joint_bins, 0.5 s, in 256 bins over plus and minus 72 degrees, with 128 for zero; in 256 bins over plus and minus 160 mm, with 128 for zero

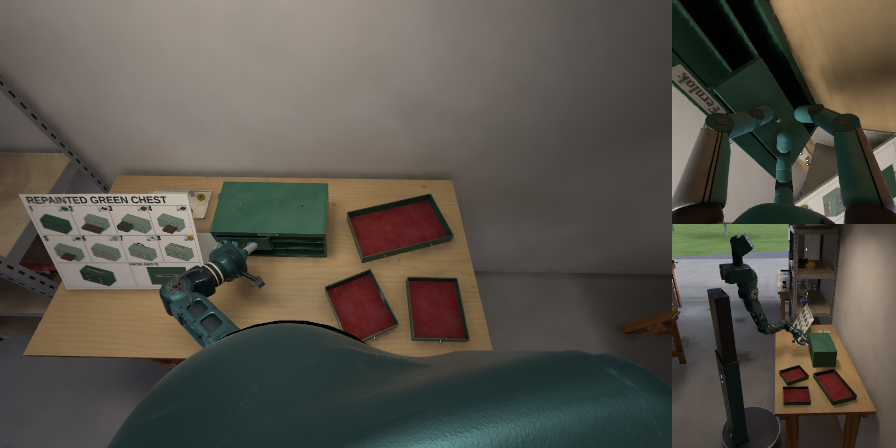R joints -26 18 64 -71 -86 -43, 574 32 104, 62 -31 -72, 8 94 -35, 31, tips 0 -24 152, 21 12 152, -21 12 152. Torso joints 845. Base. Head -26 57. Camera 93 -29 876, 49 -23 -84, -43 -90 0

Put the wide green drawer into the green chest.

147 99 174 139 141 93 63 128 128 128 128 128 128 128 128 128 128 128 128 128 128 128
